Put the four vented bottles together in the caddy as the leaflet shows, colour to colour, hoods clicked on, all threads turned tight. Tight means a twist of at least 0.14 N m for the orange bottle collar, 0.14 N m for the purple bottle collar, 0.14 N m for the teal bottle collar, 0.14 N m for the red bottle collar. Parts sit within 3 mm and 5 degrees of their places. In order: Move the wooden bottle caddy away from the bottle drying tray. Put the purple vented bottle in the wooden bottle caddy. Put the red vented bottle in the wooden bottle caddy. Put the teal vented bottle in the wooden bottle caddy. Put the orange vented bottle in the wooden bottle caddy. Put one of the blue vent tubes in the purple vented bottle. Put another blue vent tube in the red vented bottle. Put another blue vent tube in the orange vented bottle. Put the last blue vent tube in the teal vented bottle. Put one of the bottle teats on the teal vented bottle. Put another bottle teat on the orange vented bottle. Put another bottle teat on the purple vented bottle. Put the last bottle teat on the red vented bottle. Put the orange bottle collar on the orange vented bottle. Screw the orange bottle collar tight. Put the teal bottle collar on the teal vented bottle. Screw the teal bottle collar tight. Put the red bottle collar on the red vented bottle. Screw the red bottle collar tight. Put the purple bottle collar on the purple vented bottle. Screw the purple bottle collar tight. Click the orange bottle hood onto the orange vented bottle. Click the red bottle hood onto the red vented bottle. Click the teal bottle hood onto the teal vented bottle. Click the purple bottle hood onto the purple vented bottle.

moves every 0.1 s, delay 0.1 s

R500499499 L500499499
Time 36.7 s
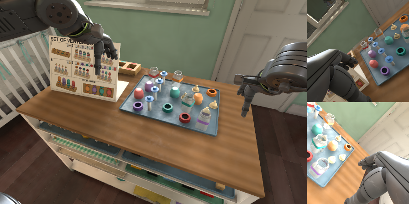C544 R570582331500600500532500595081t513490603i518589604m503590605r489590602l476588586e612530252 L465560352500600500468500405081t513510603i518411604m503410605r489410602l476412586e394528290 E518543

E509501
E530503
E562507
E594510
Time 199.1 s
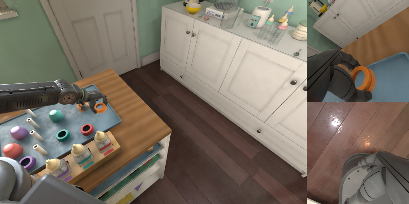C549 R568743233455556570521583448081t513490603i518589604m503590605r489590602l476588586e578626202 L438638361500600500446500416047t513491605i520431606m505431605r492465547l482465543e387559290 E522548

R500471500e508472496 L500471499e499475499
R500468500e510469496 L500468499e499473498
R501468499e509469496 L500467499e499473499
R500471499e503472499 L500471499e500473500
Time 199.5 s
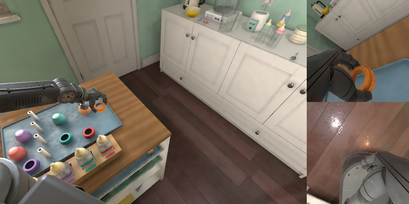C549 R568742233455556570521583448081t513490603i518589604m503590605r489590602l476588586e581625201 L438637362500600500446500416047t513491605i520431606m505431605r492465547l482465543e386558289 E522548

R500473500e500473500 L500473499e500473500
R500474500e498474501 L501473499e500474501
R500474500e499474500 L501473499e500473500
R500474499e498474501 L501474498e500474501
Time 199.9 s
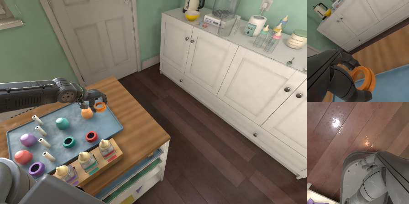C549 R568742233455556570521583448081t513490603i518589604m503590605r489590602l476588586e581625201 L438637361500600500446500416047t513491605i520431606m505431605r492465547l482465543e386558289 E522548

R500479499e488478505 L500478499e502474503
R500487499e488486505 L500486498e501482503
R500494499e491494504 L500493499
hold
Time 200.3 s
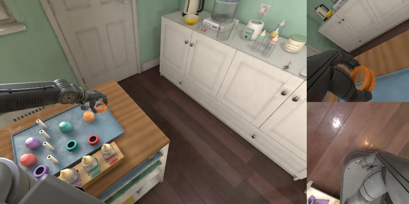C549 R568743233455556570521583448081t513490603i518589604m503590605r489590602l476588586e577626203 L438639361500600500446500416047t513491605i520431606m505431605r492465547l482465543e387559290 E522548

hold
hold
B500500503
B499499514
B497497530
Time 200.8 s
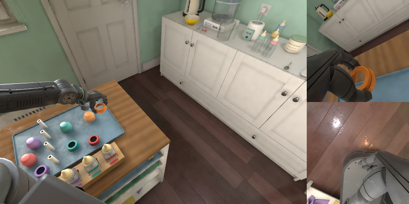C549 R568743233455556570521583448081t513490603i518589604m503590605r489590602l476588586e577626202 L438639361500600500446500416047t513491605i520431606m505431605r492465547l482465543e387559289 E522548

B496495546
B496494558
B495494563
B495494561
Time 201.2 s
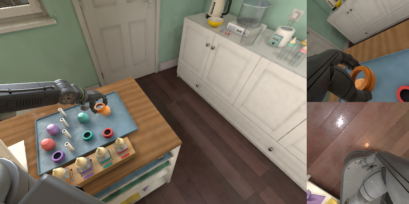C549 R568743233455556570521583448081t513490603i518589604m503590605r489590602l476588586e577626203 L438639361500600500446500416047t513491605i520431606m505431605r492465547l482465543e387559290 E522548

R500500500 B496494553
B497496540
B498498524
B500500511
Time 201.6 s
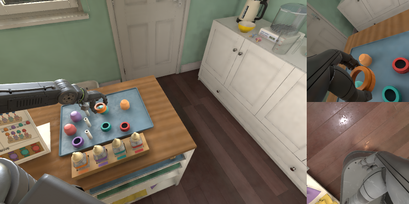C549 R568743234455556570521583448081t513490603i518589604m503590605r489590602l476588586e577626203 L438639362500600501446500416047t513491605i520431606m505431605r492465547l482465543e387559290 E522548

B502501514
B503502529
B504503546
B506504557
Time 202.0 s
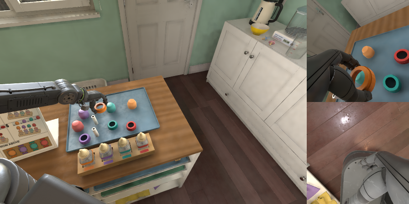C549 R568743233455556570521583448081t513490603i518589604m503590605r489590602l476588586e577626203 L438639361500600500446500416047t513491605i520431606m505431605r492465547l482465543e386559290 E522548

B507505564
B507505567
B506505564
B506505557
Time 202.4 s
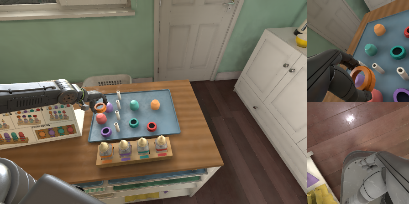C549 R568743233455556570521583448081t513490603i518589604m503590605r489590602l476588586e577626202 L438639361500600500446500416047t513491605i520431606m505431605r492465547l482465543e387559289 E522548

B505504545
B503502530
B501501513
hold
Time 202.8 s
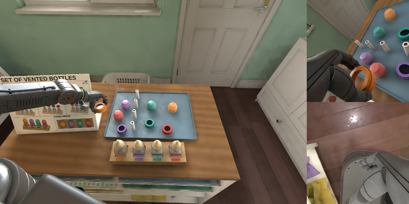C549 R569743233455556570521583448081t513490603i518589604m503590605r489590602l476588586e578626202 L438639361500600500446500416047t513491605i520431606m505431605r492465547l482465543e387559289 E522548

hold
hold
hold
hold
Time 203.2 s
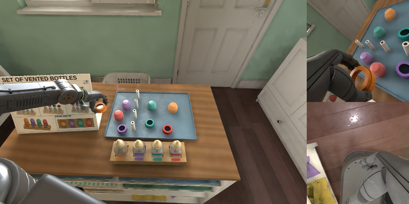C549 R568743233455556570521583448081t513490603i518589604m503590605r489590602l476588586e577626203 L438639361500600500446500416047t513491605i520431606m505431605r492465547l482465543e387559290 E522548

L507494489500503500500
L515490477500506500500
L526488461500510500500
L534490448500513500500
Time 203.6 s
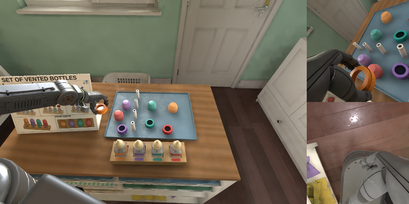C549 R568743233455556570521583448081t513490603i518589604m503590605r489590602l476588586e577626203 L442637355500600500442500419047t513491605i520431606m505431605r492465547l482465543e385558287 E522548

L539494441500514500500
L541498438499515500500
L541501438499515500500
L539504441499515499500
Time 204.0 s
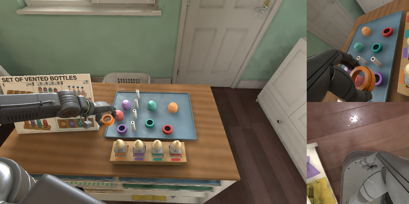C549 R568743234455556570521583448081t513490603i518589604m503590605r489590602l476588586e577626203 L455636336499600501429500430047t513491605i520431606m505431605r492465547l482465543e383558283 E522548

L532508451499512499500
L524510464499509499500
L514508479
L507504489
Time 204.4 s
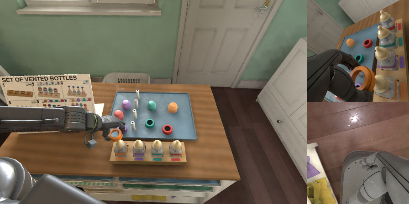C549 R568743234455556570521583448081t513490603i518589604m503590605r489590602l476588586e577626203 L463638323500600500421500438047t513491605i520431606m505431605r492465547l482465543e384559285 E522548

L503501496500502500500
L501500498500501500500
hold
hold
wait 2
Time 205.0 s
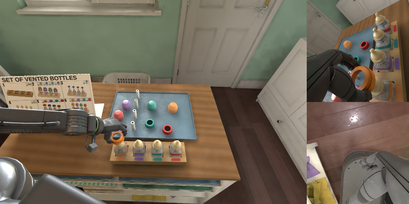C549 R568743233455556570521583448081t513490603i518589604m503590605r489590602l476588586e577626203 L464639322500600500421500439047t513491605i520431606m505431605r492465547l482465543e384559285 E522548

L499500499t502475495r499499500
hold
hold
L500500499
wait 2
L501503499
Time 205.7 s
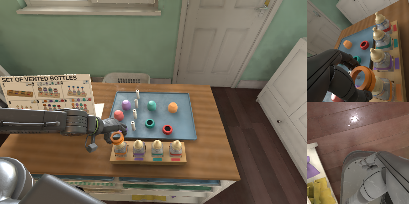C549 R568743233455556570521583448081t513490603i518589604m503590605r489590602l476588586e577626203 L464639322500600500421500439047t514491605i520431606m505431605r491464547l482465543e384559285 E522548

L501507498
L501514498
L501519498
L501521499
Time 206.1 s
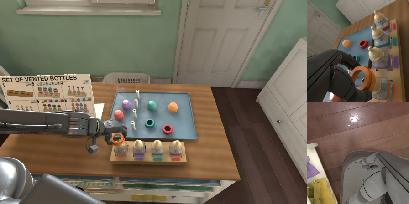C549 R568743234455556570521583448081t513490603i518589604m503590605r489590602l476588586e577626203 L464643321500600500421500439047t514491605i520431606m505431605r491464547l482465543e385560287 E522548

L500521499
L500515499
hold
hold
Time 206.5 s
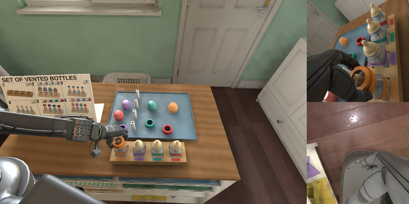C549 R568743233455556570521583448081t513490603i518589604m503590605r489590602l476588586e577626203 L464649321500600500421500439047t514491605i520431606m505431605r491464547l482465543e387562290 E522548

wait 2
L500500499
L500502499
L500503499
L500504499
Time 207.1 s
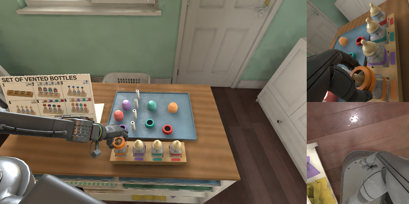C549 R568743233455556570521583448081t513490603i518589604m503590605r489590602l476588586e577626203 L464649321500600500421500439047t514491605i520431606m505431605r491464547l482465543e387562290 E522548

L500505499
L500505499
L500505499
L501505499
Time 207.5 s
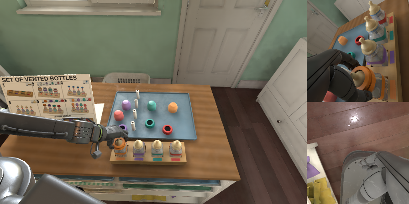C549 R568743233455556570521583448081t513490603i518589604m503590605r489590602l476588586e577626203 L464651321500600500421500439047t514491605i520431606m505431605r491464547l482465543e388563291 E522548

L501504499
L500504499
L500503499
hold
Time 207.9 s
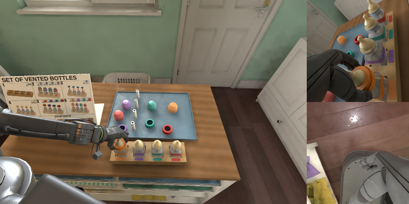C549 R568743233455556570521583448081t513490603i518589604m503590605r489590602l476588586e577626203 L464653321500600500421500439047t514491605i520431606m505431605r491464547l482465543e388563292 E522548

hold
hold
hold
L499502499500511501500
L499502499498528500500
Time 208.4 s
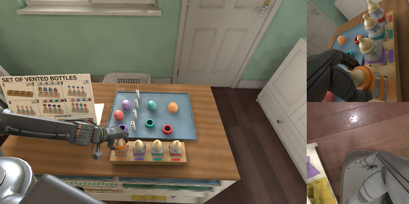C549 R568743234455556570521583448081t513490603i518589604m503590605r489590602l476588586e577626203 L464653322500600500420500440047t514491605i520431605m505431605r491464547l482465543e388563292 E522548

L496503506498539502500t500475495m500515496
L491505508494542504500
L498500500491551500500
L501498497499572497500
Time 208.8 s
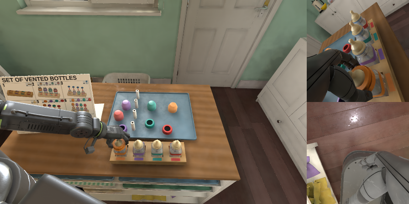C549 R568744234455555570521583448081t513490603i518589604m503590605r489590602l476588586e577626203 L463653323495600497403495477047t516489604i520429605m506431604r491464547l482465543e391560298 E522548

L505499496502580492500t499476495m499514498
L504501498503578492500
L504502498501570495500
L503502498500566498500
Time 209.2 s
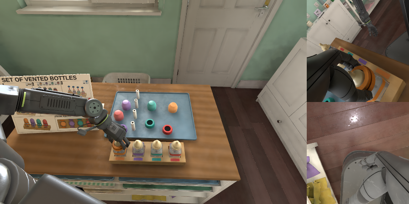C549 R569743233455556570521583448081t513490603i518589604m503590605r489590602l476588586e578626203 L464653322499600501419499559047t515490604i520430605m504431605r491464547l482465543e401563307 E522548

L502501499499565500500
L501501499499565501500
L501501499499565501500
L501500499500565501500
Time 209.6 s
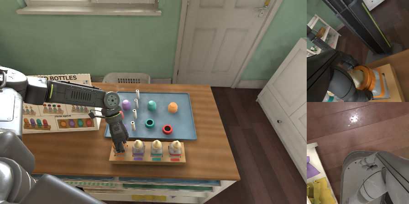C549 R568743233455556570521583448081t513490603i518589604m503590605r489590602l476588586e577626203 L464653321500600500481500598047t515491604i519431605m504432605r491464547l482465543e413565316 E522548

L501501499500565501500
L501501499500565501500
L501501499500554501500
L500500500500534501500
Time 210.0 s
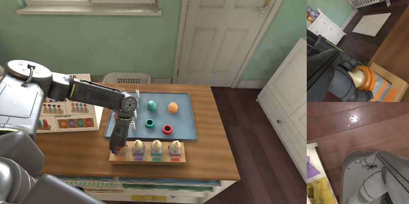C549 R568743233455556570521583448081t513490603i518589604m503590605r489590602l476588586e577626203 L464653321501600500552499585047t515491604i519431605m504432605r491464547l482465543e425564323 E522548

L500500500
hold
hold
hold
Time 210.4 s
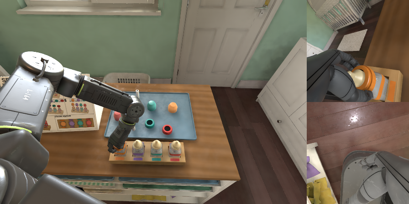C549 R568743233455556570521583448081t513490603i518589604m503590605r489590602l476588586e577626203 L464653321500600500569500573047t515491604i519431605m504432605r491464547l482465543e428563324 E522548

L500500499t500486499i500506500m500506499
Lt500499500i500501500m500501500
Lt500501500i500499500m500499500e504496502
Lt500501500i500499500m500499500
L500500500t499502500i500498500m500498500
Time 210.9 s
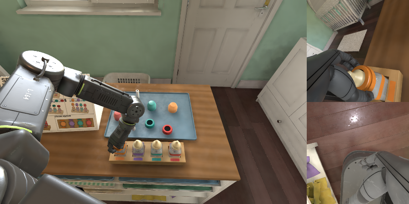C549 R568743233455556570521583448081t513490603i518589604m503590605r489590602l476588586e578626202 L464653321500600500569500573051t516493604i520429606m504430605r491464547l482465543e429562324 E522548

Lt500502500i500497500m500498500
Lt500503500i500496500m500496500
Li500498500m500497500
L499499499500487500500t499503500i500501500m500499500r500500501l500500501e499496500
